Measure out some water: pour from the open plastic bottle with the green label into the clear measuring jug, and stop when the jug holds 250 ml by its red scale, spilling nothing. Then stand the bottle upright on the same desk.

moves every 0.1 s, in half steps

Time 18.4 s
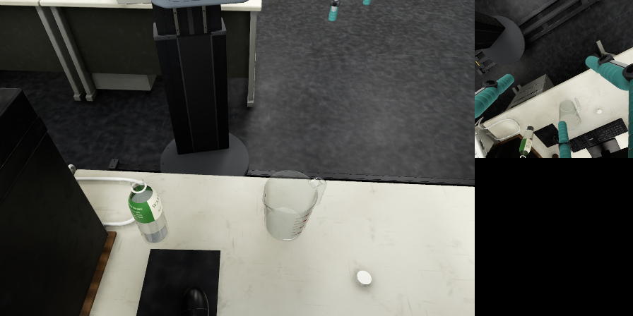C548 R556580440500600500598500517128e511481469

R500500500500500500490
R496502498500498502500
R492504494500494504500
R483508489503488510500
R471514484503482516500
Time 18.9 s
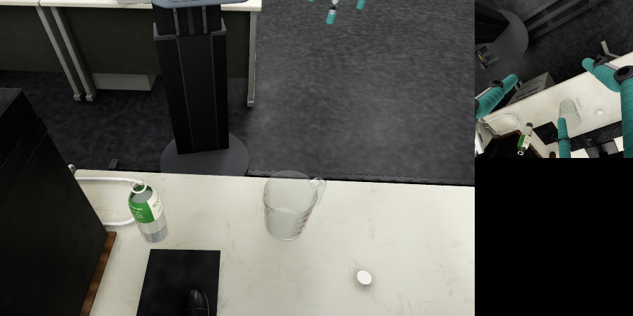C548 R553582438495600501597505524118e513482468

R463522476503478520500
R454526470505474522500
R450528467505472524500
R446528463505472524500
R446530463503472524500
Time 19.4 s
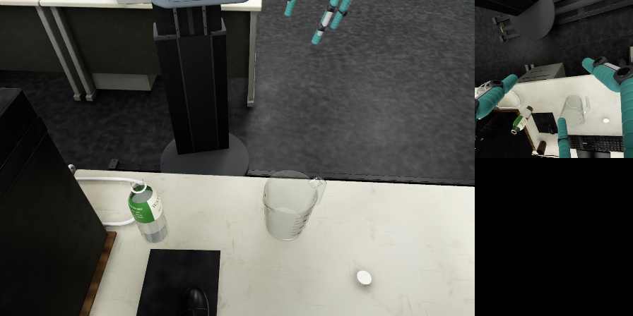C548 R540589429474597501585522547118e519486459

R446530463503472524500
R444532461503472524500
R444532457503472524500
R444532457503472524500
R444532457503472524500
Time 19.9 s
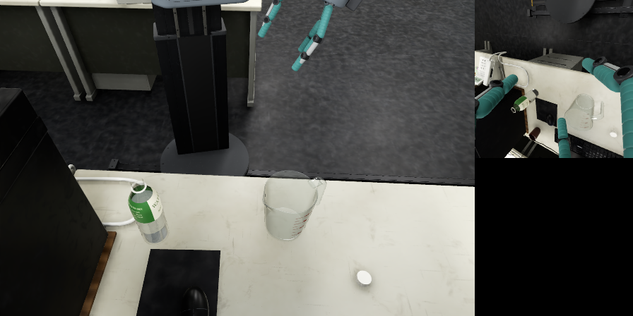C548 R525598418453588495563537569118e525492450

R444534457503472524500
R444534457503472524500
R444534457505472524500
R443536455505470524500
R445536455503470524500
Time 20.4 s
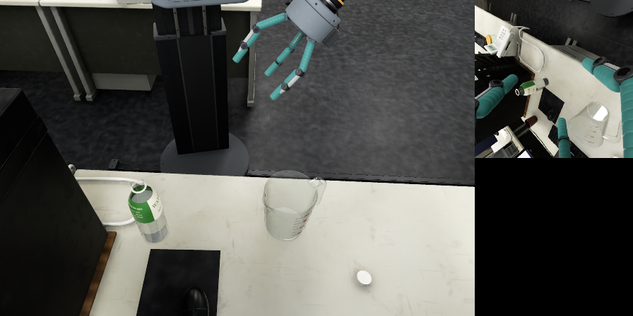C548 R511606408439578486536543583118e530501440

R445536455503472524500
R445536455503472524500
R445536455503472524500
R447536455503470522500
R447536455503470522500
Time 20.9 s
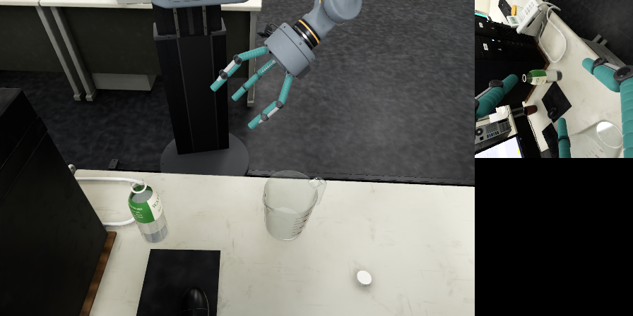C548 R495617394428562470499543590118e534514431

R448536457503472524500
R450538457503472524500
R451538455503470522500
R452538457503470522500
R454538458503472524500
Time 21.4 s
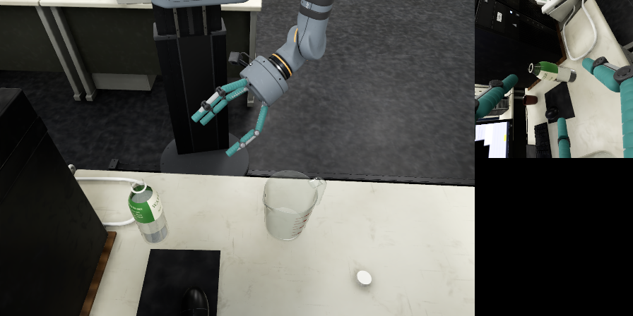C548 R481628383426548452467535587118e535532421

R456540458503472524500
R460540460503470524500
R460540462503470522500
R462540462503470522500
R464540464503470524500
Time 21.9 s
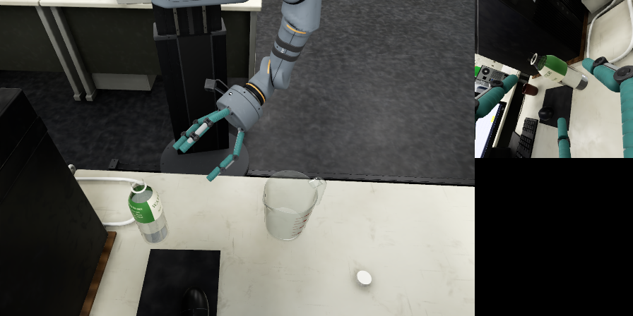C548 R470639373432534435438521576118e529554413

R468540466503470524500
R472540469503472524500
R478538473503474522500
R485534479503474520500
R489528485503480514500
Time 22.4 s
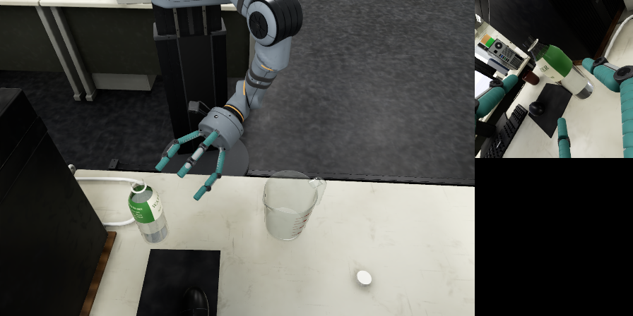C548 R464650366444524421419503559118e518574411

R493518490501486510500
R500510496500492506500
R500504500
hold
hold
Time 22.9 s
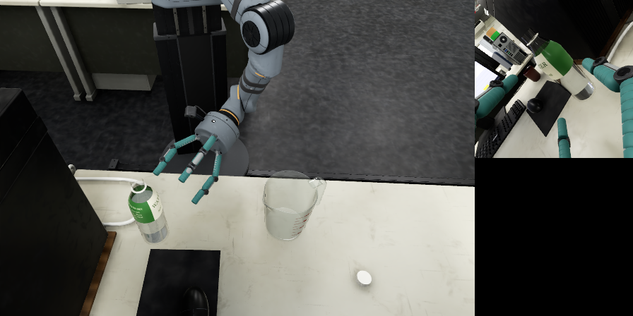C548 R463651365447522418416500555118e514579412

R494502492
R487506485
R477512475
R470516466
R466518458
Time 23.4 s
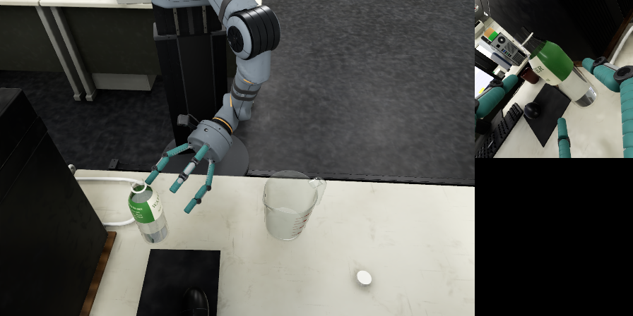C548 R458654358446522419416500555118e507580408

R464520456
R468518458
R472516461
R478512469
R485510477
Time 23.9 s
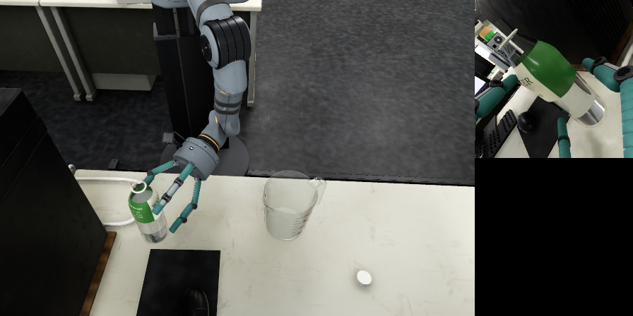C548 R450658348446522419417500555118e493583404

R491506484
R493504490
hold
R498500498
R500500500
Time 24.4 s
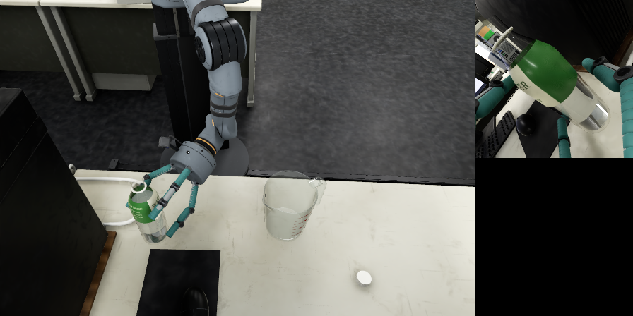C548 R449659346447522418416500555118e490584403

hold
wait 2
R498500500500500500467
R496500502
hold
R498500502e496498508
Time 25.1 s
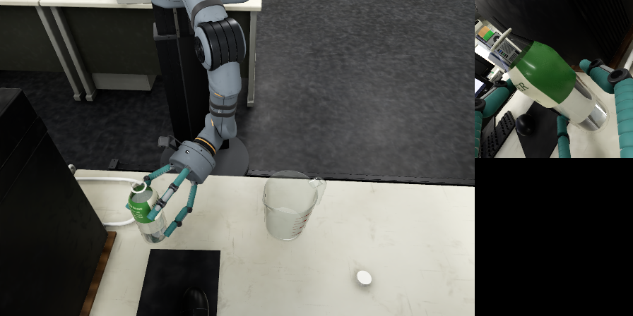C548 R448659347447522418416500555106e490584403

hold
hold
hold
R498498500
R498488502502500500494
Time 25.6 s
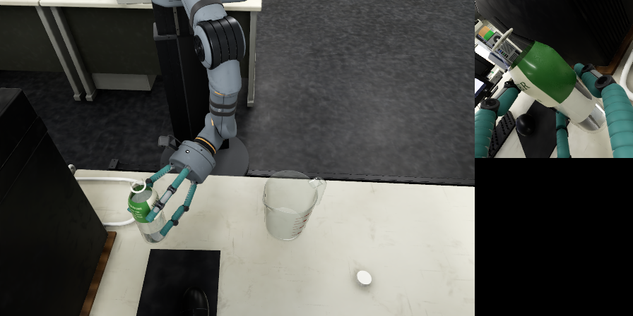C548 R449659347447523418416500555090e490583404

R502474504504498502500
R519454511508496508500
R535440522513494511500
R556438537519492515500
R569444546523490519500
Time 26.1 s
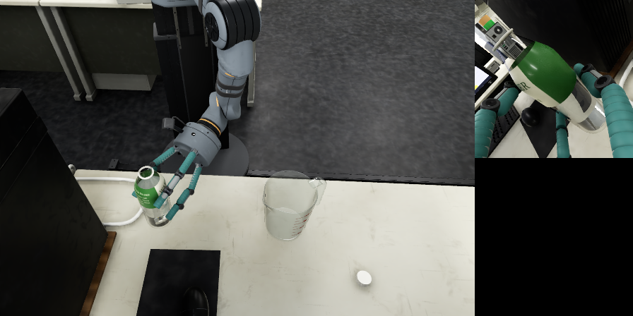C548 R455648352449529419414489550089e499569402

R577454550527490521500
R577464552527490521500
R577474552527488521500
R575480550527488521500
R573484548529490520500
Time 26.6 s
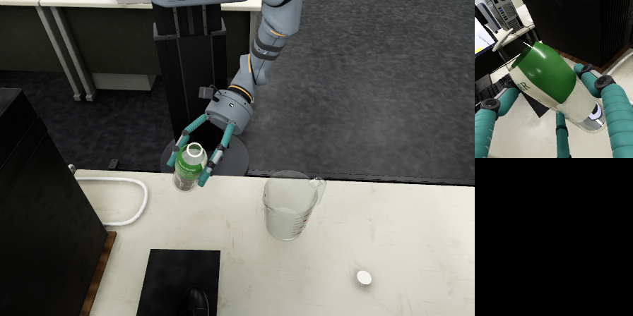C548 R475639365452541422414462534089e522552412

R573488546529490520500
R571490544529490520500
R566494542529490522500
R562498539529492522500
R558500533529492520500
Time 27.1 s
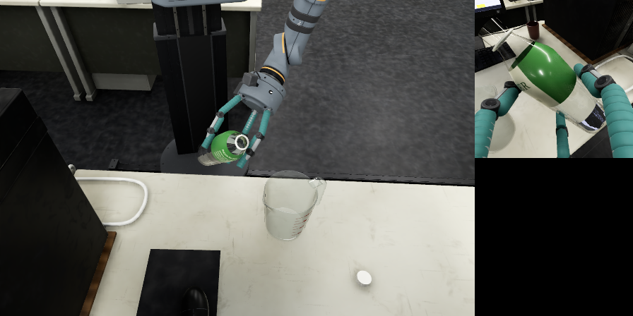C548 R493638377449551431421439513089e537541424

R554500527529494520500
R545502524529494520500
R537506516527494519500
R527506509523496517500
R514506503515498513500
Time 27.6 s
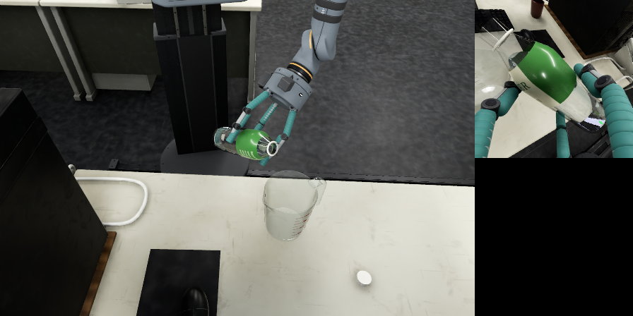C548 R504639382442558443433426493089e543537428

R508504500508498508500
R504500498504498504500
hold
hold
R498498502500500502500
